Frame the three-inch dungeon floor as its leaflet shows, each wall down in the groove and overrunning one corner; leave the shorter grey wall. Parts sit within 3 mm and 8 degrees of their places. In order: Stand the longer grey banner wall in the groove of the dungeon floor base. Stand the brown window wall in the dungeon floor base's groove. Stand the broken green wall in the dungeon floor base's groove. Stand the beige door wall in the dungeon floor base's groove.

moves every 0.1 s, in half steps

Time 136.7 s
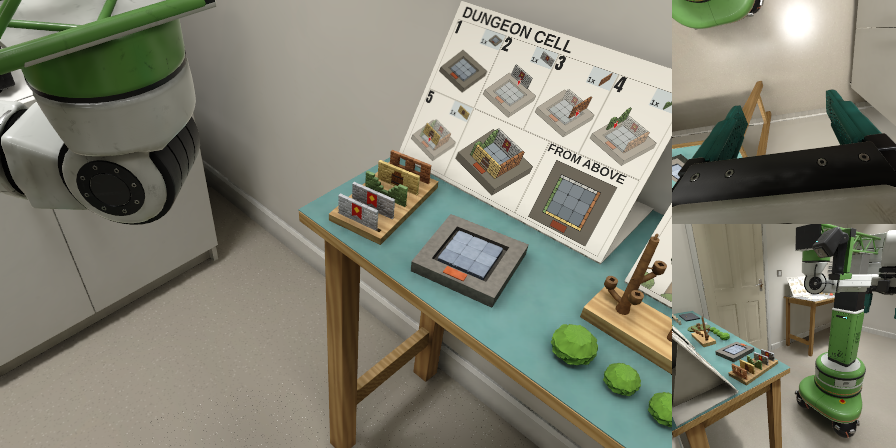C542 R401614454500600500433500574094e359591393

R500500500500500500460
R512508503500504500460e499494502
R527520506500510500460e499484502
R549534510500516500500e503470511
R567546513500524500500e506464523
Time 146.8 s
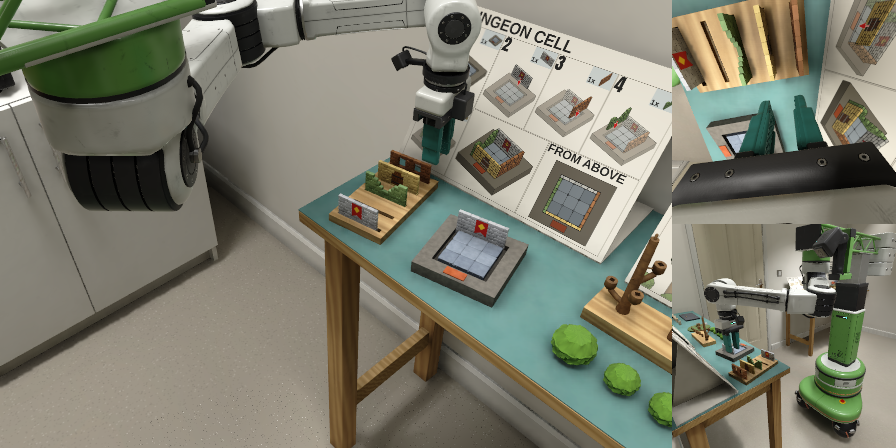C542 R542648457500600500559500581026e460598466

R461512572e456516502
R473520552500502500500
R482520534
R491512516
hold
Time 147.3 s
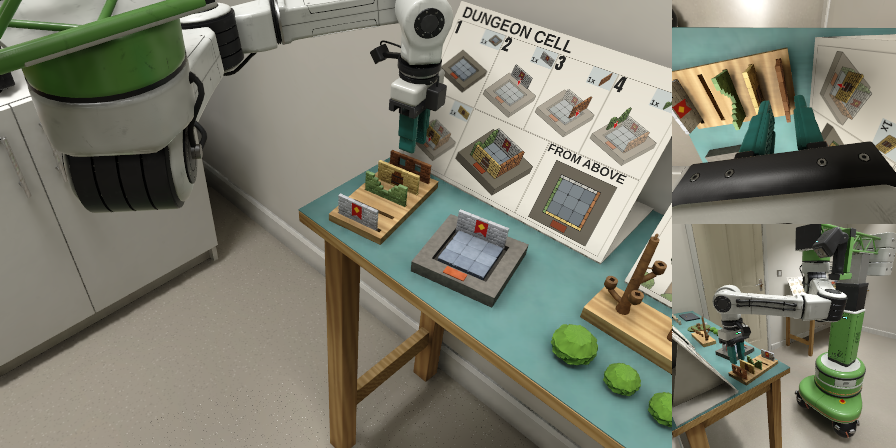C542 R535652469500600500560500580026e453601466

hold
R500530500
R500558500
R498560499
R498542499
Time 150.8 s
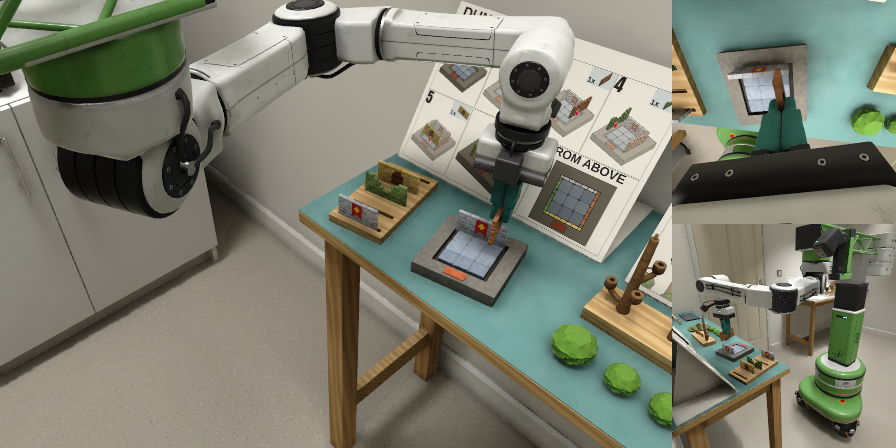C542 R562647413499600500586501449005e492597457

R515516471498522499500
R506506487
hold
hold
hold
R498520499
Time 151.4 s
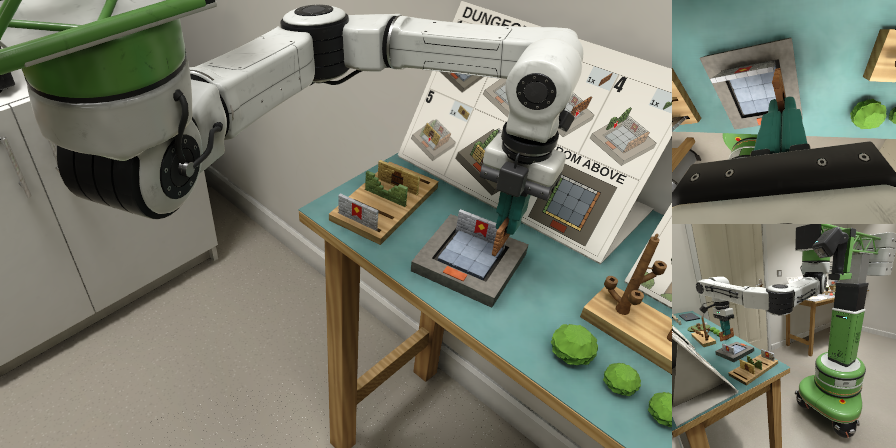C542 R564649410500600500583500444005e495598455

R498540501e496516501
R496546501
R495540503
R496530501
R498520499
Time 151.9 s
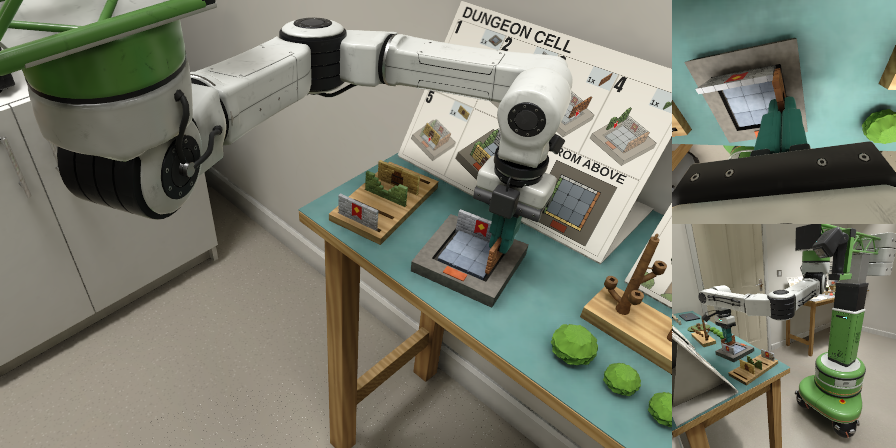C542 R563659411500600499583500444005e493603455

R500514500
R500514500
R499514502
R499514502
hold
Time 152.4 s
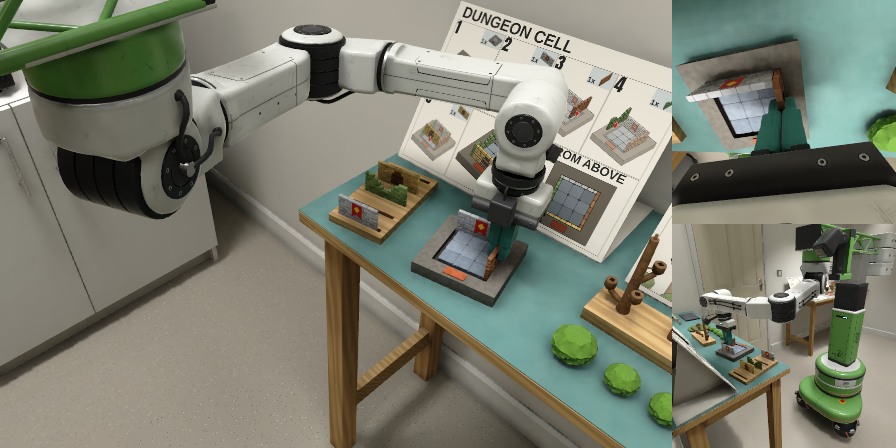C542 R563663411500600499583500444005e493606455

R500504500502500501500
R500502500
hold
R500502500500500500521
hold
hold
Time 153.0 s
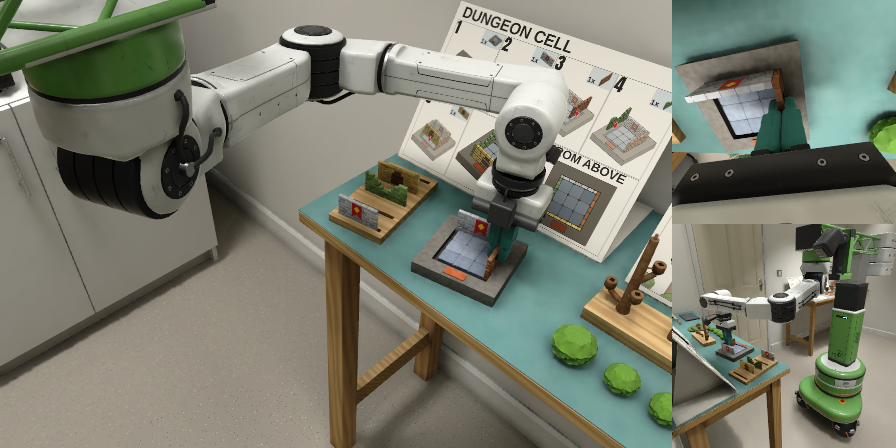C542 R563663411500600500583500444009e493606455

hold
hold
hold
R500494500
R500472500
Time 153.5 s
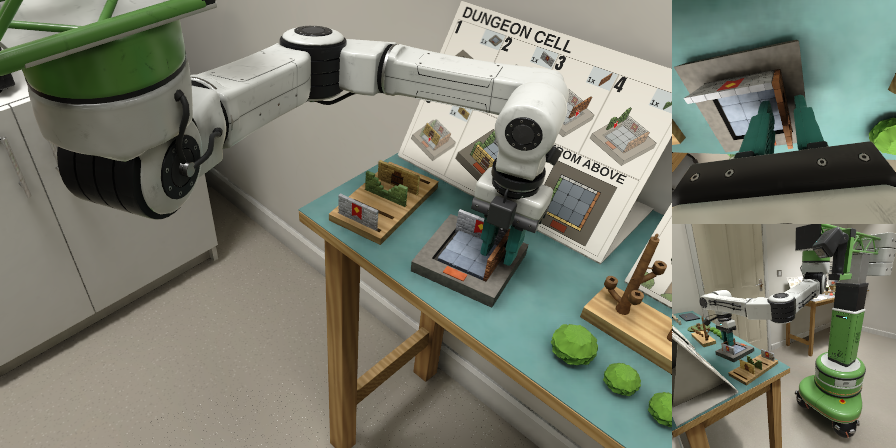C542 R563663411500600500583500444026e493606455

R497448503500498500500
R485434515500484500500e484462514
R470436533500466500500
R452454551500446500500
R440474564500434500500
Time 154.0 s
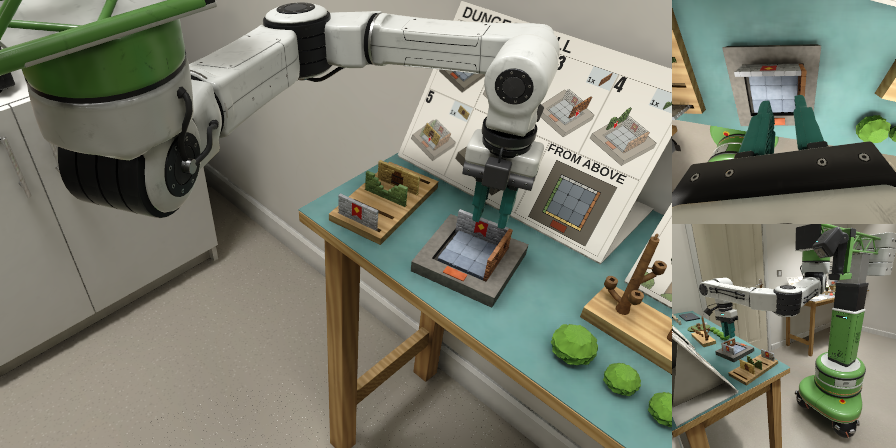C542 R557649417500600500593500464026e486599459

R433488568500428500500e412498531
R432494570500428500500e414498525
R434498571500428500500e415504519
R434502571499428502500e415508515
R434504571499428502500e414508511
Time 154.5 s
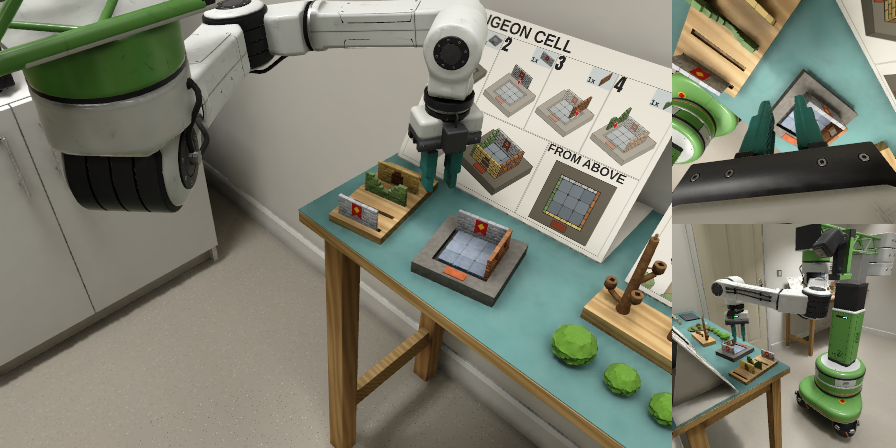C542 R540647436500600500596500529026e463599466

R435508569500428500500e417508505
R440512564500432500500
R447514555500440500500
R459518542501456502500
R471518529501470502500
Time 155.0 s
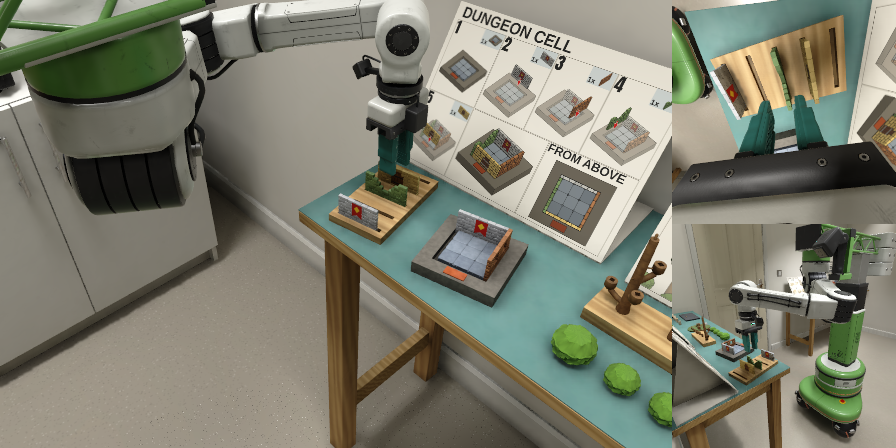C542 R525651451500600500565500576026e444603466

R485512515500484500500
hold
hold
hold
R502536501
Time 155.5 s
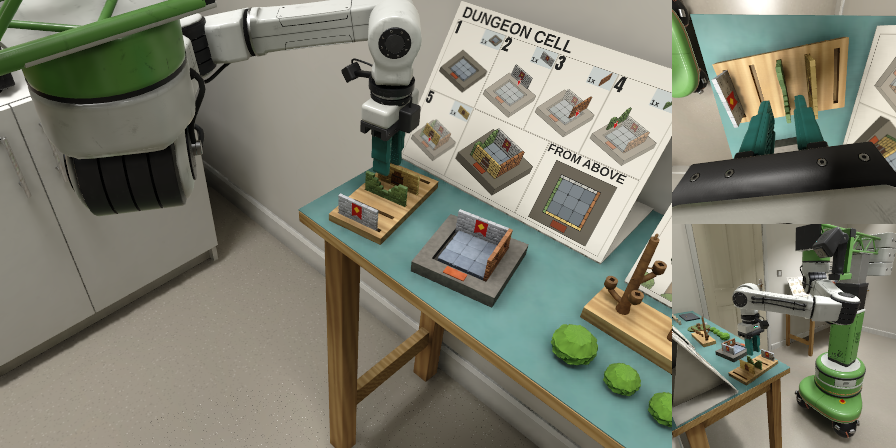C542 R523653453500600500560500580026e442604465

R502572501
R501574498e496536493
R499550498
R500526500
hold
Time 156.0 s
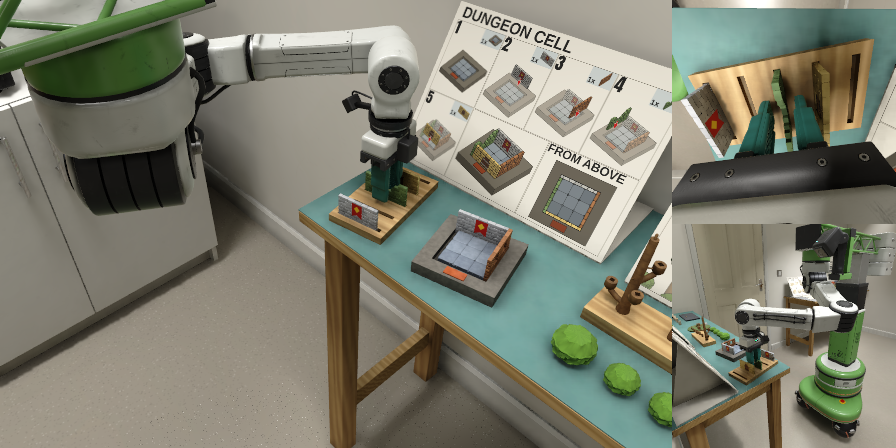C542 R523667453500600500560500580026e441612464

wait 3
R498498499500500500474
hold
R500500500
hold
hold
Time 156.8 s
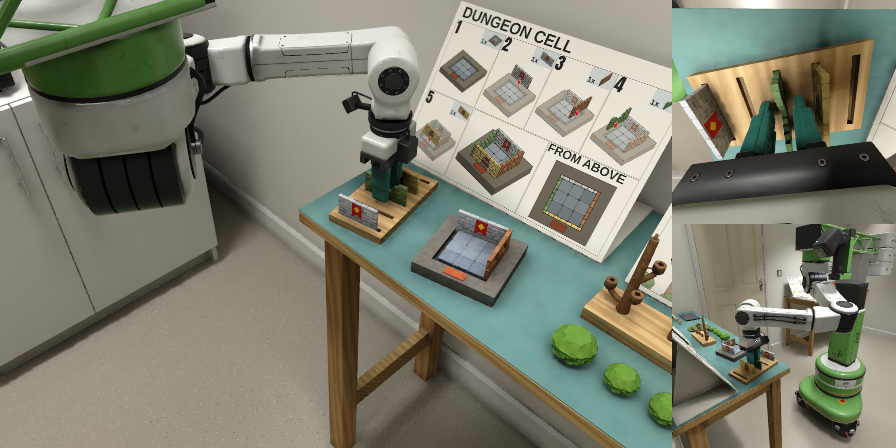C542 R523667453500600500560500580020e441612464

hold
hold
hold
R500496500
R500480500
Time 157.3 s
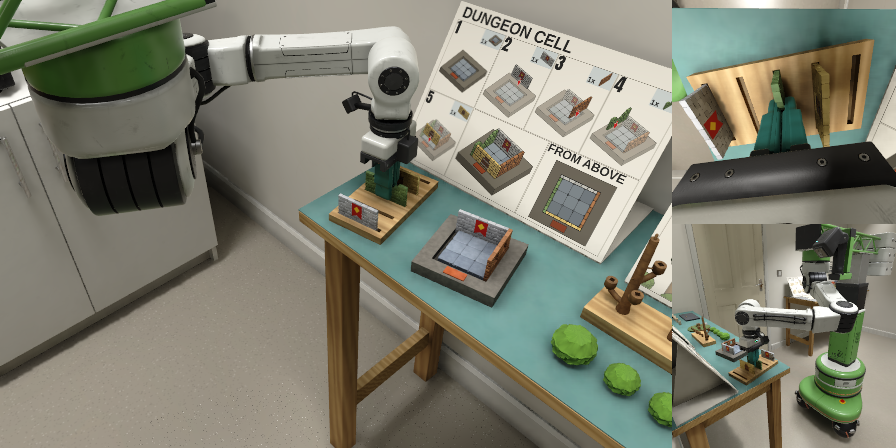C542 R523667453500600500560500580006e441612464

R501460498500504500500
R505440489500514500500
R513428477500528500500
R526436462500550500500e539456509
R533454451499566502500e548464507
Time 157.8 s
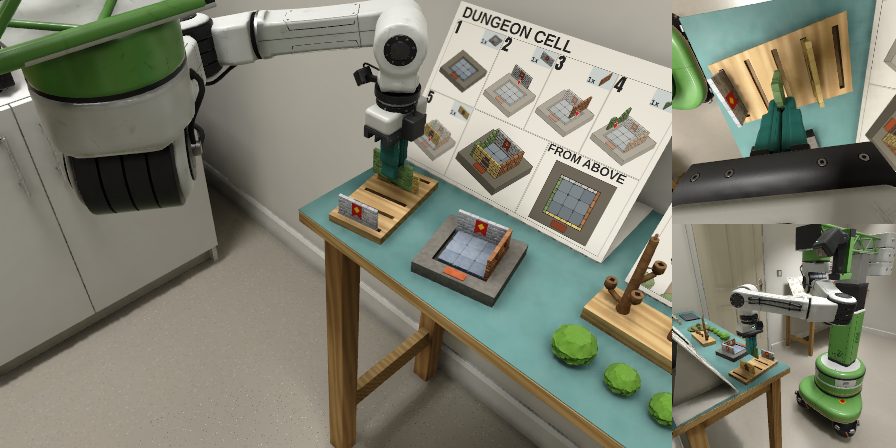C542 R526652449500600500575500566006e446603466

R537472444500572500500e551476504
R535480443500574500500
R535488443500574500500
R535492443500574500500
R535498443500574500500
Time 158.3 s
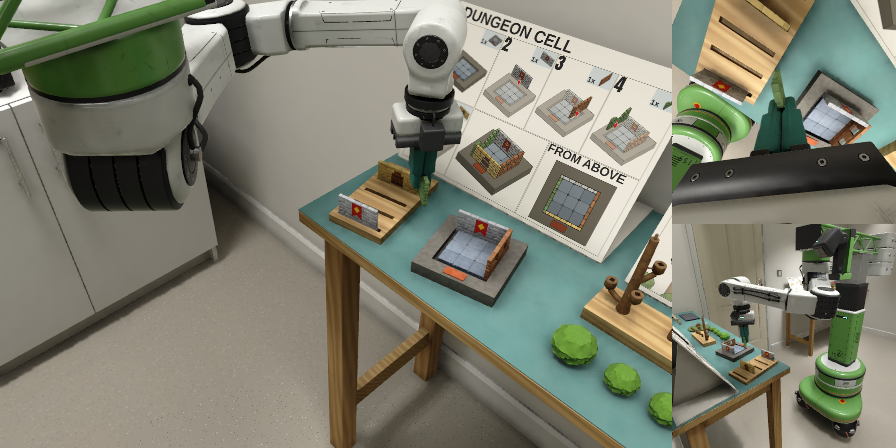C542 R535648434500600500600500504006e460599466

R534500445500572500500e554494493
R533506449500566500500e550496492
R529510456500560500500e546498490
R523518465498546499500e536504491
R515518475498532499500e523508494
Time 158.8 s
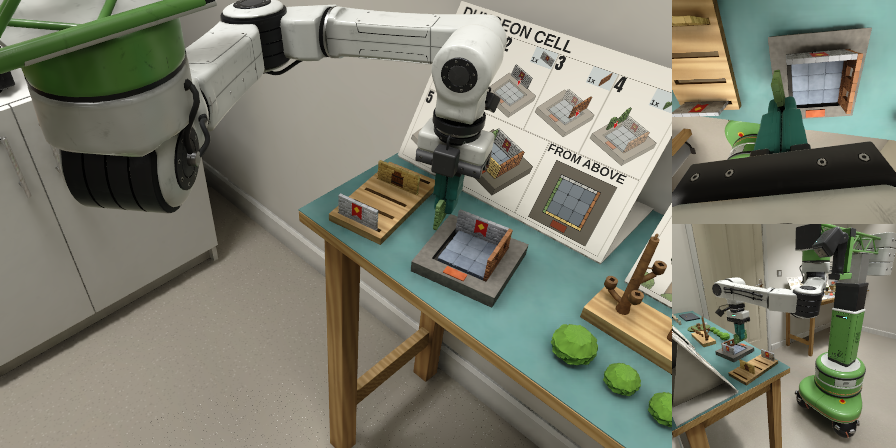C542 R543650422500600500586500450006e473599464

R508512488500516500500
hold
hold
hold
R500520500
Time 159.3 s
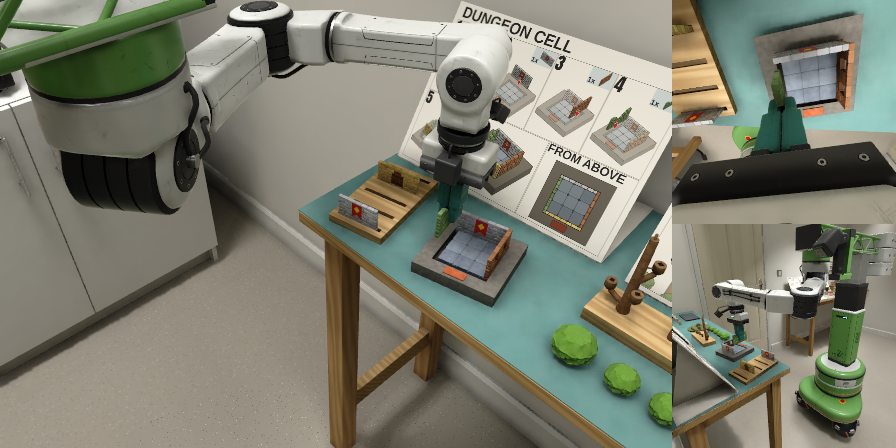C542 R544652420500600500583500444006e474600463

R499540502
R501546504
R501540504
R503530503
R502520501
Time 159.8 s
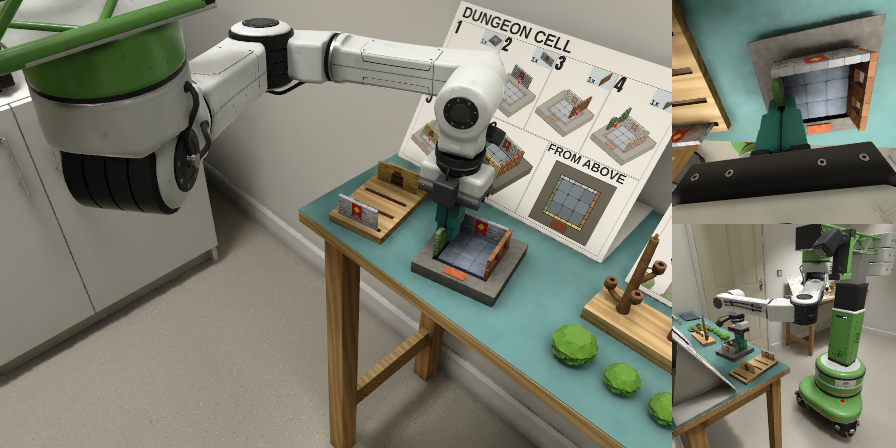C542 R545662421500600500583500444006e474606463

R500514500
R498514499
R498514499
R498514499
hold
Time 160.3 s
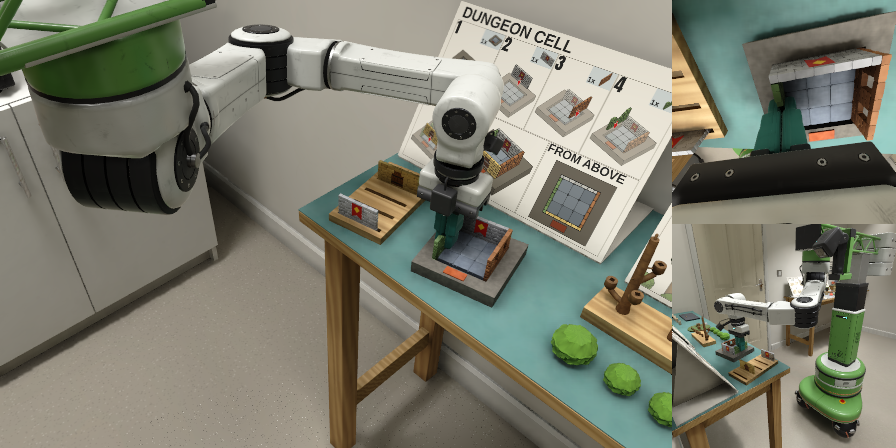C542 R545666421500600500583500444006e473608462

R500504500
hold
hold
R500504500500500500520
hold
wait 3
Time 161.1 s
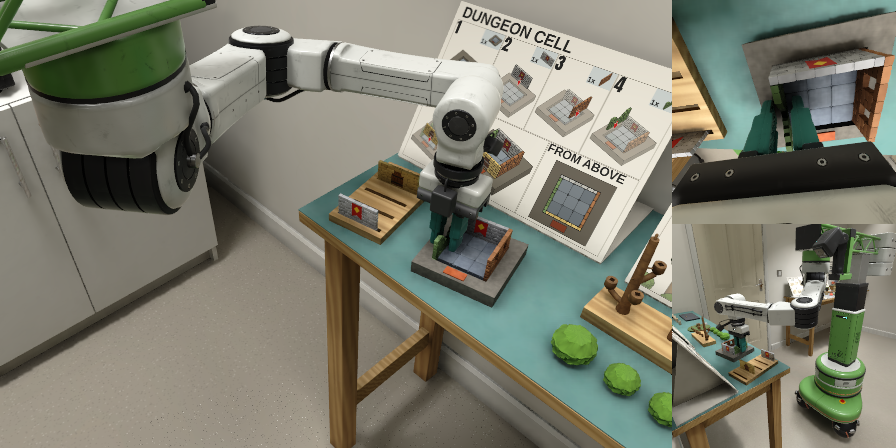C542 R545666421500600500583500444025e473609462

hold
hold
hold
R500484500
R500458500
R496438507500492500500e496464507
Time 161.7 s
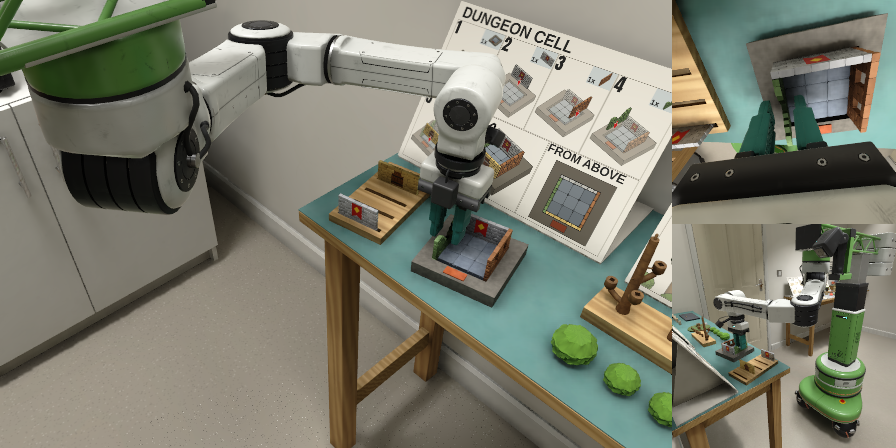C542 R545661421500600500583500444026e473607463

R490432522500476500500e485458510
R485442539500456500500
R478462556500440500500
R476478564500430500500
R472488567500426500500
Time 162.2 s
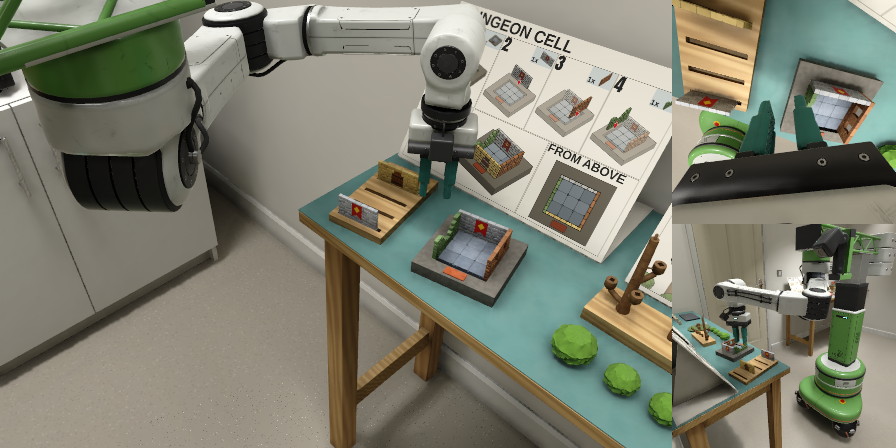C542 R540650434500600500599500489026e465600465

R475492566500428500500e455496506
R474494568500428500500e457494504
R475498566500428500500e460498503
R473502565500428500500e458502502
R476504564500432500500
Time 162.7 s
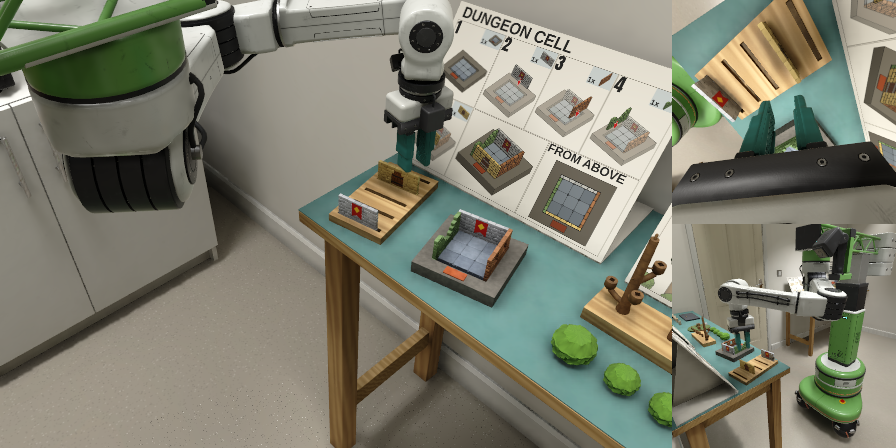C542 R533649452500600500585500553026e453600466

R477508560502436501500
R480514548502448501500
R486518534500462500500
R492516521500476500500
hold
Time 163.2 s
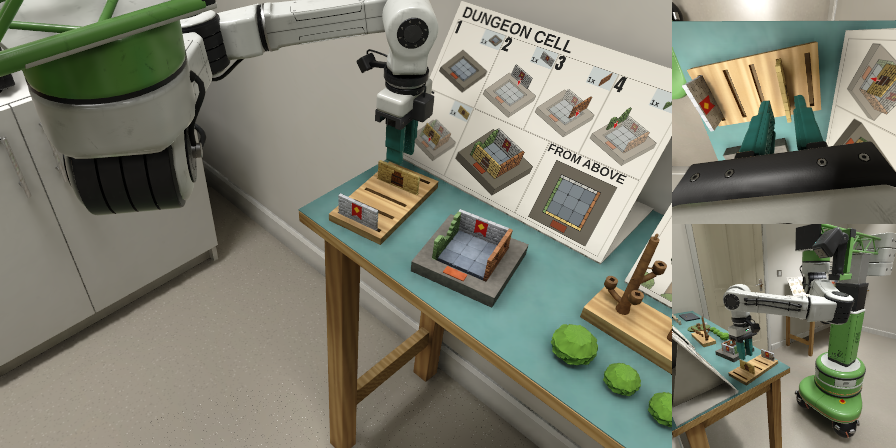C542 R529653461500600500560500580026e447603466

hold
hold
hold
R500530500
R500558500
R500560500e497528495
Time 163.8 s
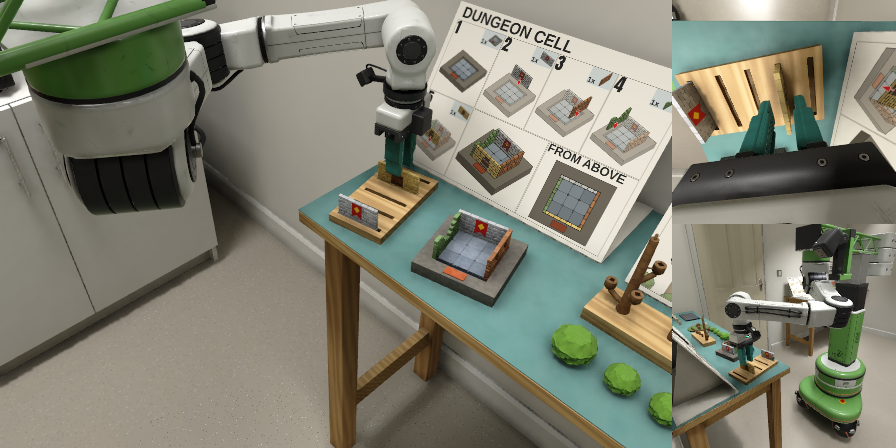C542 R529660461500600500560500580026e447607465

R500540500
R500520500
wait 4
R500500500500500500474
hold
hold
